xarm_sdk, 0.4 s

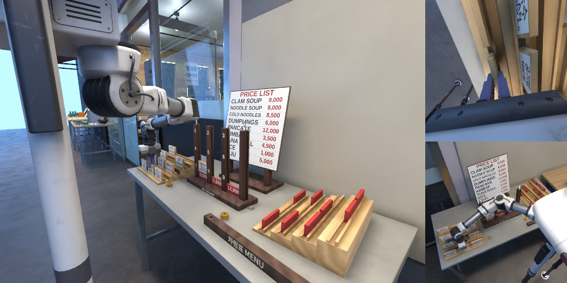R 500 538 57, 1 1 -100, 100 1 1, 9. Base. Camera 131 -537 391, 59 79 -18, 80 -60 -1
arm.set_servo_cartesian([499.6, 537.6, 56.9, 179.7, -0.7, 90.4])
arm.set_gripper_position(68)
base.move(0.0, 0.0, 0.0)

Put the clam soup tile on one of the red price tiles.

arm.set_servo_cartesian([503.8, 525.0, 131.0, 179.7, -0.7, 90.4])
arm.set_gripper_position(1)
